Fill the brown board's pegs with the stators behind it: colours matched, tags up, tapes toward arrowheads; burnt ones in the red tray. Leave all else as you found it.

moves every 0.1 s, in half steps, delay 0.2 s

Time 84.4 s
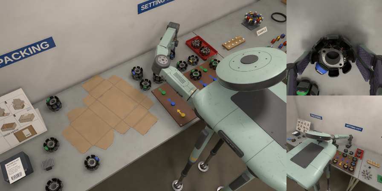C555 R553798560500600500537500593093e527735474

hold
hold
hold
R500500500
hold
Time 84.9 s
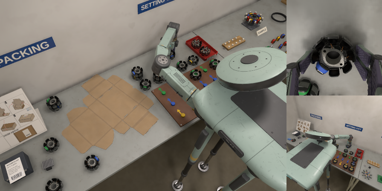C555 R553798560500600500537500593083e527735474

hold
hold
R503490497500504500500
R511470491500512500500
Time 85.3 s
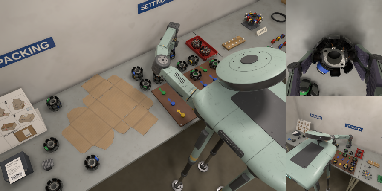C555 R553798560500600500537500593082e528735474

R527446478500530500500
R545428463500552500500e493472485
R560434450500570500500
R570454442500582500500
